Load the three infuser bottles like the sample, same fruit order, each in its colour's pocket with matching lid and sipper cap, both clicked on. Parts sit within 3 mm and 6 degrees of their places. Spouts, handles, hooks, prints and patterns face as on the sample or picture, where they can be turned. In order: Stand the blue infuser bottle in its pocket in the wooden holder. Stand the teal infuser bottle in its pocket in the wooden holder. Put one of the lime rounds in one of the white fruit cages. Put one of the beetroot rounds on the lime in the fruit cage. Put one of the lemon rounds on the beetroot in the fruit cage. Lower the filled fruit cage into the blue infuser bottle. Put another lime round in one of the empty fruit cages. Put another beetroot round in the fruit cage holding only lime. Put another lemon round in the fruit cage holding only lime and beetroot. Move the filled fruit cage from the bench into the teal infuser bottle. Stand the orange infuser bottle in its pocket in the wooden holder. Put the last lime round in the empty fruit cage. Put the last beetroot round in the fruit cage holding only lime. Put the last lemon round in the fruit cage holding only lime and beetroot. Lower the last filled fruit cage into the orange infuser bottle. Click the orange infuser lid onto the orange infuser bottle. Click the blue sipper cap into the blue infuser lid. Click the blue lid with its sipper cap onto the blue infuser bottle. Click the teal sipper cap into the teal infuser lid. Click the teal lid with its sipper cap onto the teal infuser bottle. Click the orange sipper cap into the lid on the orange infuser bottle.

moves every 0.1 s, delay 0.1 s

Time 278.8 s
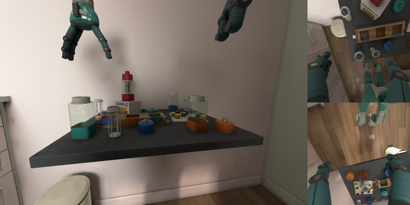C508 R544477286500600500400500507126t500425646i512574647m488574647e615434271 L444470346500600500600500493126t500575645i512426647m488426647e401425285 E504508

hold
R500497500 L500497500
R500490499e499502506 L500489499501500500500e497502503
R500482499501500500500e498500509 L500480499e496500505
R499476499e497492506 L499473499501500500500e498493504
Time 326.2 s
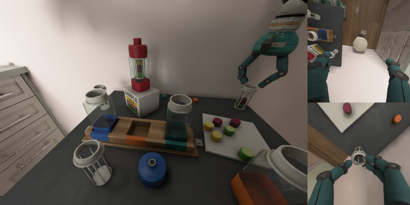C533 R591535337501600500441501581032t500475646i512524647m488524647e611474266 L401486318501600500400501507126t500575645i512426647m488426647e371448252 E504533

R498489496500501500500
R494490483500503500500
R489494469500506500500
R485503458500509501500
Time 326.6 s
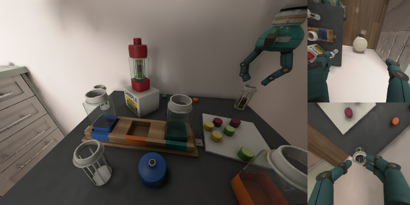C533 R590531334501600500443500582033t500475646i512524647m488524647e613472263 L401486318501600500400501507126t500575645i512426647m488426647e371448251 E504533

R483510453499511501500e523498475
R482514451499511500500
R481514450500511500500
R481513451500512501500
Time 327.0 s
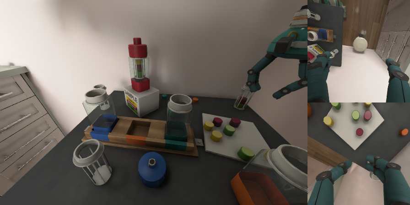C533 R585533314501600500455501589033t500475646i512524647m488524647e626470253 L403485316501600500400501506126t500575645i512426647m488426647e374446250 E504533

R482514451499512501500
R482515452499511501500
R483516455500510501500
R487516465500509501500
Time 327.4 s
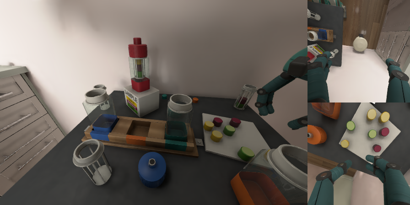C533 R577539293501600500471500596033t500475646i512524647m488524647e631470244 L403485316501600500400501506126t500575645i512426647m488426647e374446250 E504533

R491515476499507500500
R495513488e500503500
R498510496
hold
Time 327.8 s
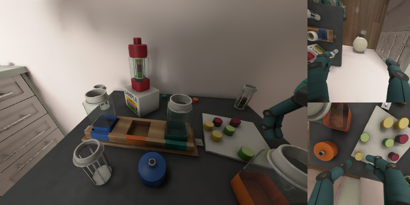C533 R573546281501600500480501598033t500475646i512524647m488524647e633473241 L403485316501600500400501506126t500575645i512426647m488426647e374446250 E504533

R500502500
hold
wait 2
R500504500
R500509500
